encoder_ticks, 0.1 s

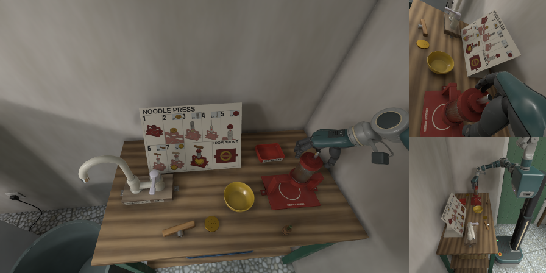R joints 52 86 -66 92 120 -56 -64, 456 -395 1029, -1 0 -100, 55 83 0, 76, tips 15 1 124, 23 92 126, 7 93 125, -10 41 66, -21 40 60. Torso joints 823. Base. Camera 130 -12 1542, 66 -4 -75, -7 -100 0
2642,3022,1298,3100,3418,1409,1320,76,15,1,124,23,92,126,7,93,125,-10,41,66,-21,40,60,823,0,0,2048

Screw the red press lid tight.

2740,2923,1250,2970,3442,1164,1029,76,15,0,124,23,92,126,7,93,125,-10,41,66,-21,40,59,822,0,0,2048
